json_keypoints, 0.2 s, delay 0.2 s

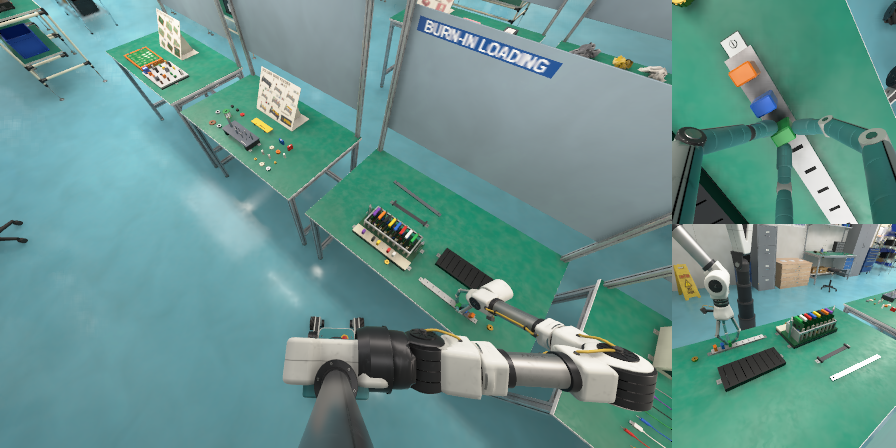R 238 -590 42, 0 0 -100, 18 98 0, 16, tips 0 -14 201, 13 8 200, -12 8 200. Base. Camera 38 -11 1199, 48 2 -88, 3 -100 -1
{"arm": {"points": [238.4, -590.4, 162.3, 235.2, -608.0, 42.3, 241.7, -572.1, 42.4], "thumb": [0.0, -14.0, 200.6], "index": [13.1, 7.9, 200.3], "middle": [-12.5, 7.6, 200.3]}, "base": [0.0, 0.0, 0.000]}

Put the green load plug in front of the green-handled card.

{"arm": {"points": [238.4, -590.6, 163.8, 234.5, -612.1, 43.7, 242.4, -568.4, 43.8], "thumb": [0.0, 11.6, 188.7], "index": [-18.6, -10.5, 183.6], "middle": [20.1, -11.6, 182.8]}, "base": [0.0, -0.1, 0.000]}
